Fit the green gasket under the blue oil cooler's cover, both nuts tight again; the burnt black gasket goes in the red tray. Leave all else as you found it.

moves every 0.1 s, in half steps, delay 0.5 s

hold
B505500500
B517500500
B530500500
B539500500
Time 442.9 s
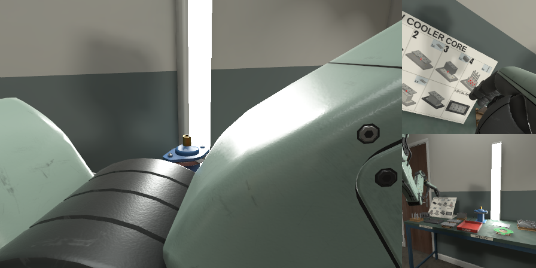C517 R415526310500600500468500595115t519487648i527625649m505626650r484626645e491527272

B539500500
B531500500
B517500500
hold
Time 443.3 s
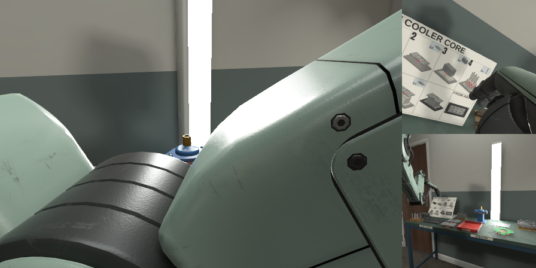C517 R413526315500600501468499595115t519487648i527625649m505626650r484626645e489527279

hold
hold
hold
hold
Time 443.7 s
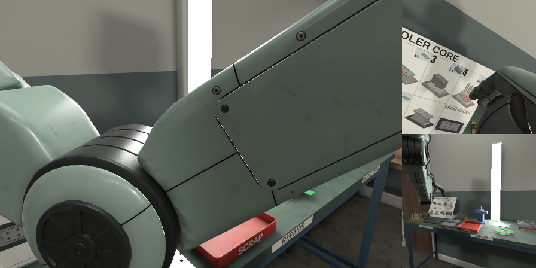C517 R408527330500600499468501595115t519487648i527625649m505626650r484626645e485527292

hold
hold
hold
hold
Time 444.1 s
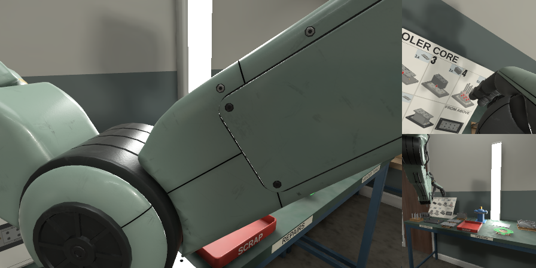C517 R409526329500600500468500595115t519487648i527625649m505626650r484626645e485527291

hold
Rm500498500
Ri497500500m500477498r500488501
Ri495500500m501448482r500451492
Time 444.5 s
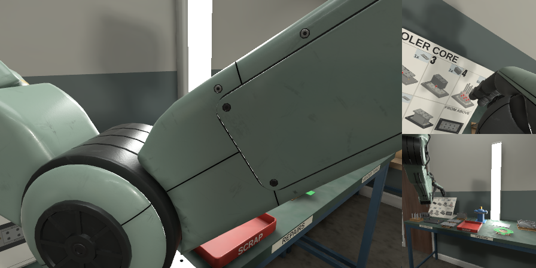C517 R409526329500600500468500595115t519487648i527625649m505626650r484626645e485527292

Ri493500499m502436455r502430465
Rm502454450r503441438
Rm502480465r504473445
hold
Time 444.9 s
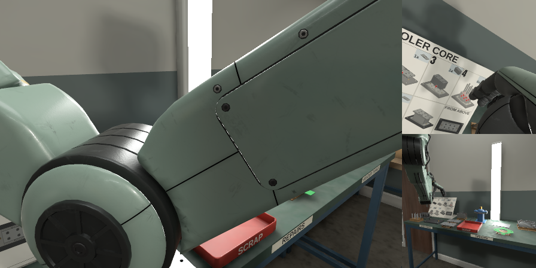C517 R409526329500600500468500595112t519487648i526625649m505611649r484618646e485527292

Rm500498492r500500491
Ri500501500m500500494
R500500513t500503501i500497500
R502500532500498500500t500507501i500493500
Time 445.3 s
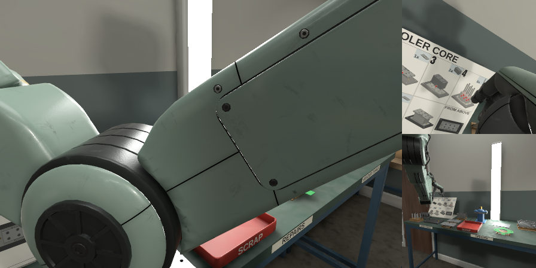C517 R409526329500600500468500595081t520487647i520621650m508553597r487549584e485527292

R506500561500496500500t500510501i500491500
R510500587502494501500t500511500i500491500
R519500600501494503500t500510500i500490500
R529500601501494503500t500510500i500489498
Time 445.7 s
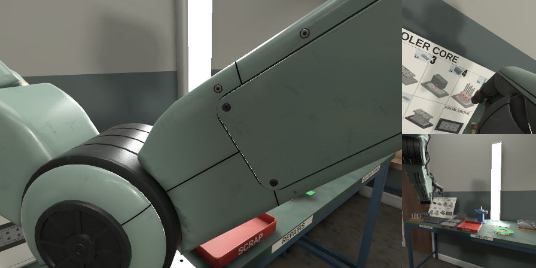C517 R409526330500600500468500595080t520487648i520620650m508553590r487549580e485527292

R541498597502492501500t500510500i500489492
R552498594502492501500t500510495i501490486
R562500589501494503500t501511488i502491483
R565500585503494503500t501510484i502492488
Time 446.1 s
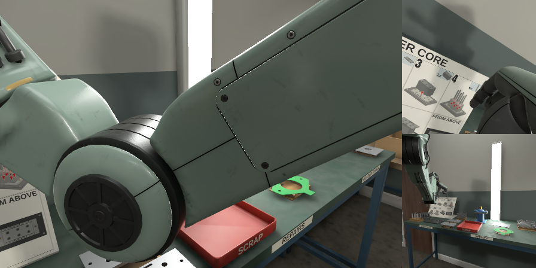C517 R412527350500600501464499593058t520502649i520606650m508553590r487549580e487527302

R568500584504492501500t501507487i501491495
R569500582502492501500t501507491i501490499
R569502580502494501500t501508495i501489500
R572508579502494501500t500510498i501490500
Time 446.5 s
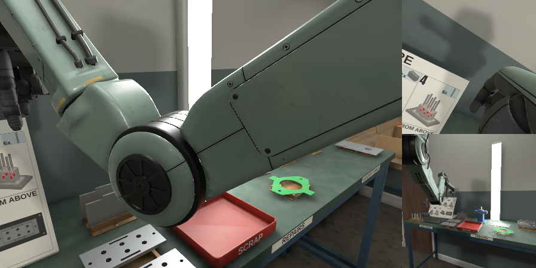C517 R424526371499600502459498591036t521517641i522590633m508553590r487549580e494530314

R572516577502494501500t500508499i500495500
R573522573502494501500t500506500i500496500
R575530569502494501500t500507500i500498500
R576540566502494501500t500502500i500499500
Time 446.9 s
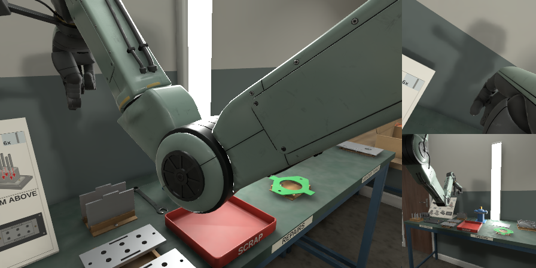C517 R437527387498600503454496589022t522525629i523580630m508553590r487549580e504533325

R575544563502494501500t501501498i501495498m500500498r500500498
R575546561502492501500t500499500i500499500m500500499r500499500
R576546559502492501500t500503500m500500501r500500501
R576546559502494501500t500504501m500500501r500500501
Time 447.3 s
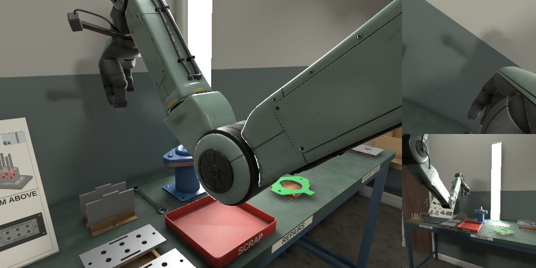C517 R454532403497600504449495586009t522535629i524574631m508553590r487549580e516537333

R576546559502494501500t501504498i501496498m500500499r500501499
R576546559501494503500t501508496i502491496m500500496r500500496
R575546561501494503500t500501500i500501500m500500501r500499500
R575546561502494501500i499505502m500500502r500500501
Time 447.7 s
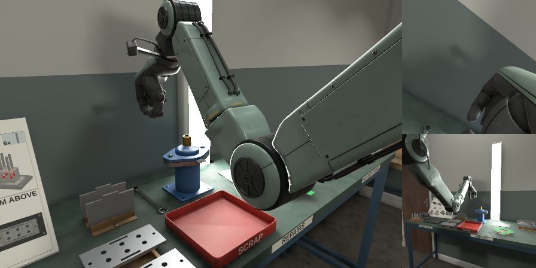C517 R473543419496600505444494583006t522537629i524572631m508552589r487548580e529542337

R571542556502494501500r500500502
R562538549502494501500
R547528538502496501500
R532518525
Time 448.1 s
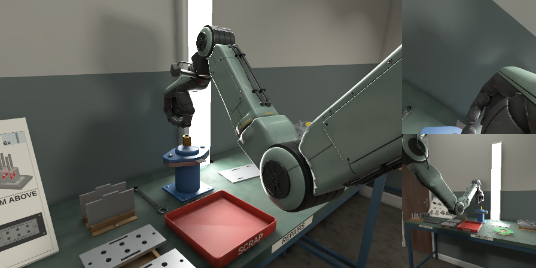C517 R489553433495600505440493579000t523542627i525569629m508552588r487548578e540544340

R517510514
R507504504
R500500500
hold
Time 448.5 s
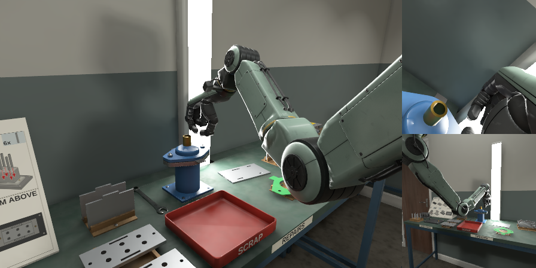C517 R502561443494600506437492577003t522540628i524573631m508552589r487548579e548544344

hold
hold
hold
hold
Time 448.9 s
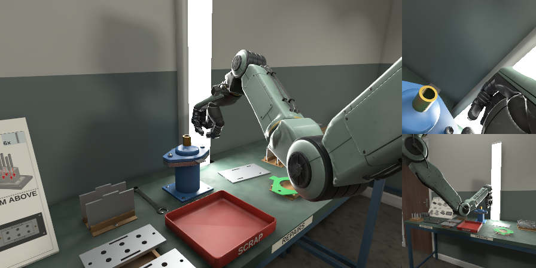C517 R503562444494600506437492577003t522540628i524573631m508552589r487548579e550543344

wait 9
R501516498502498501500
R503532497
R503536497500498500500
R503530497
R507518490
R507506483
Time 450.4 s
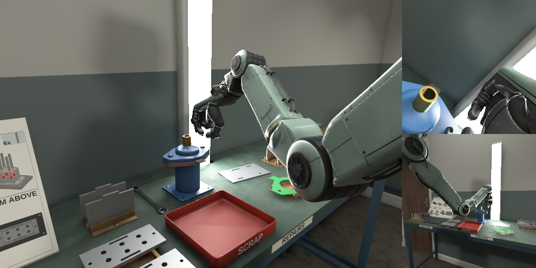C517 R503563444494600507436491577003t522540628i524573631m508552589r487548579e550544344

R498500474
R485498468
R475502473
R470504482i501494497
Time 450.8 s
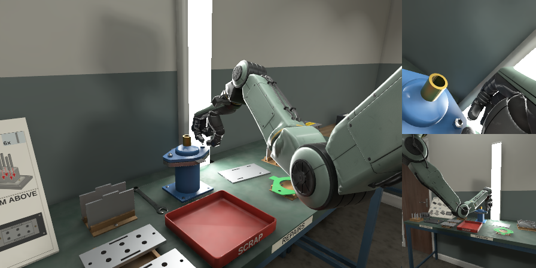C517 R504570442494600507436491576003t522540628i524573631m508552589r487548579e551547341

R478504504i501493497
R488498524i500497499
R504498535i500500501
R516500534
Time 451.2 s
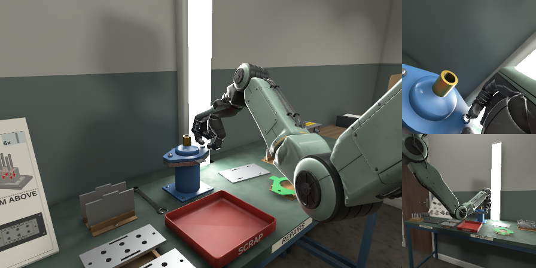C517 R503569438494600508436490576006t522540628i523579632m508552589r487548579e550549337

R527500527
R534502519
R530504505t494506498
R516504482t498502500
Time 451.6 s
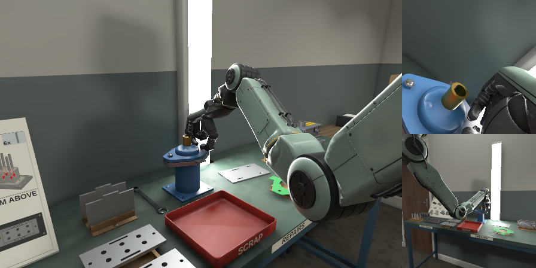C517 R499569440494600507436491576004t523540629i524572630m508552589r487548579e548546340

R495498463
R481496461t501499500
R473500473t501499500
R471506485i501494497
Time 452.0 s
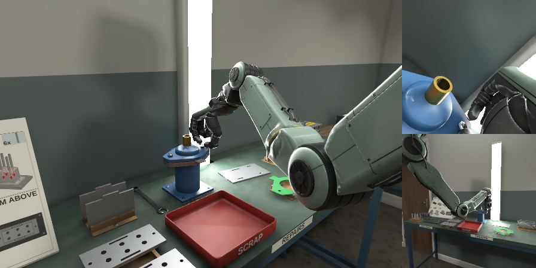C517 R505570444494600507436491576004t522540629i524573631m508552589r487548579e551546342

R480504504i501493497
R487498523i501497499
R502498534i500499500
R516500534i500501500
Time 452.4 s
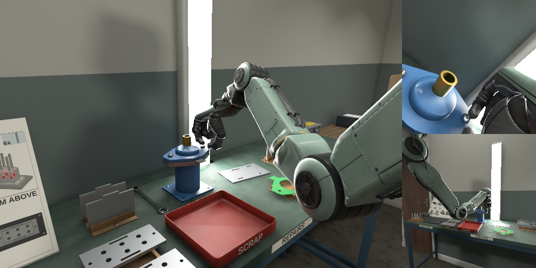C517 R503569438494600508436490576006t522540629i523579633m508552589r487548579e550549337

R527500527
R534504519t494504499
R530504503t494506498
R517502480
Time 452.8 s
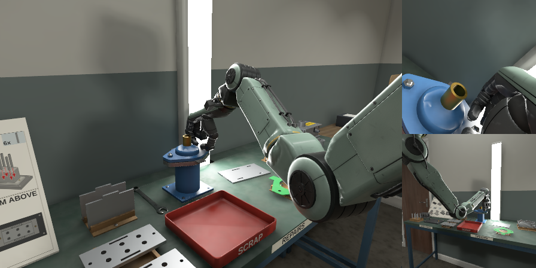C517 R499569440494600506436492576005t525538629i524572630m508552589r487548579e548546341

R494498465t499500500
R480498462t501499500
R473500473t501499500
R471504485i501494498
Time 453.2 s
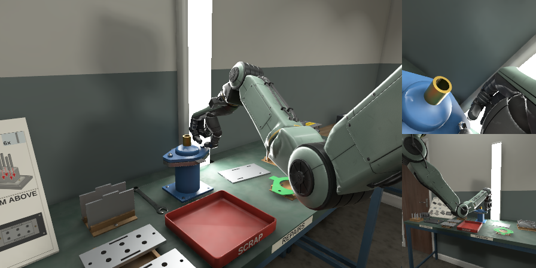C517 R504569444494600507436491576005t523539629i524573630m508552589r487548579e551546342

R478504504i501493498
R487498521i500497499
R504498533i499500500
R518500537i500501500
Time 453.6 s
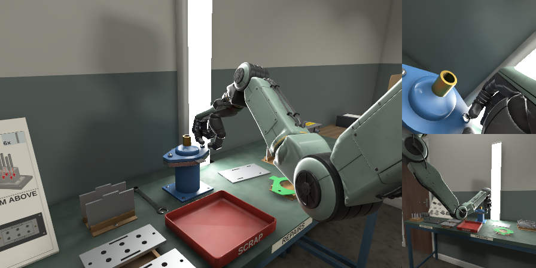C517 R503569438494600508436490576007t522540629i523579632m508552589r487548579e550549337

R527500527
R534502519t494504499
R529504503t494506498
R515502479t498502499
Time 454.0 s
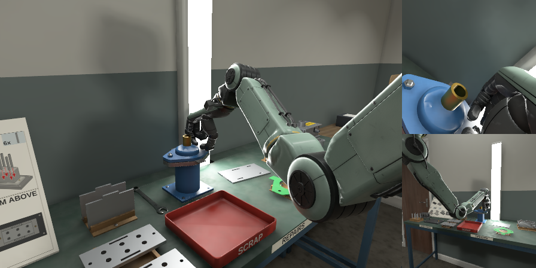C517 R499569440494600506436491576005t525538629i524572630m508552589r487548579e548546340

R494498465t499500500
R480498462t501499500
R473502473
R469506484i501494498
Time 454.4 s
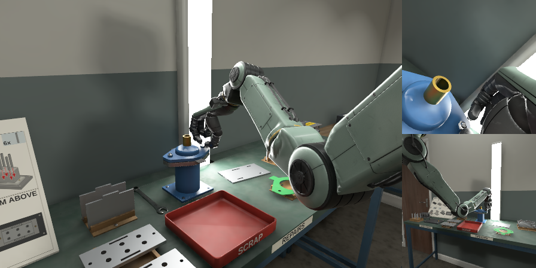C517 R505569444494600507436491576004t522540629i524573630m508552589r487548579e551546342

R478502504i501493498
R489498522i500497499
R504498533i500499500
R516500534i500501500
